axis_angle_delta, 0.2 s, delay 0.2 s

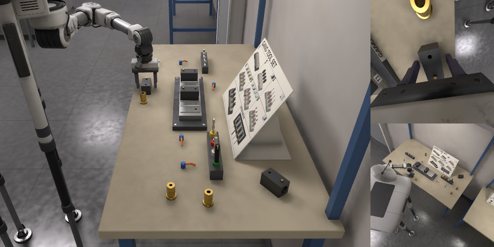R 574 -42 889, 0 0 -100, -91 40 0, 66. Base. Camera 159 -1310 1610, 35 74 -57, 90 -43 0

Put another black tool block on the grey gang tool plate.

position: 0.0 0.0 0.0; gripper: 2.9
base: 0.0 0.0 0.0
